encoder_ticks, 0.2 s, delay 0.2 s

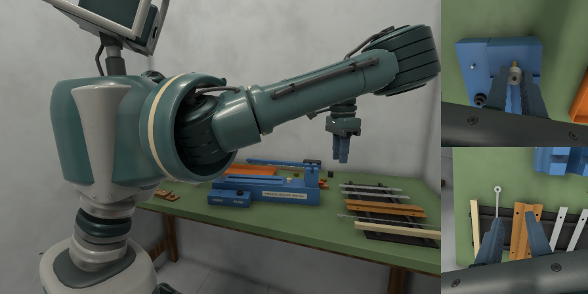R joints 117 51 -119 86 -73 84 -100, 508 -330 187, 0 -1 -100, 77 64 -1, 28. L joints 114 21 -120 106 -72 66 -5, 413 65 118, 0 1 -100, 99 17 0, 17. Torso joints 360. Base. Camera -208 -492 391, 73 65 -23, 65 -76 -6
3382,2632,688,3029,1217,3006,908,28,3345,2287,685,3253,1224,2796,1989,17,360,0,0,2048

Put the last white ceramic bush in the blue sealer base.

3382,2631,689,3028,1217,3006,907,28,3339,2289,682,3254,1216,2787,1991,0,360,0,0,2048
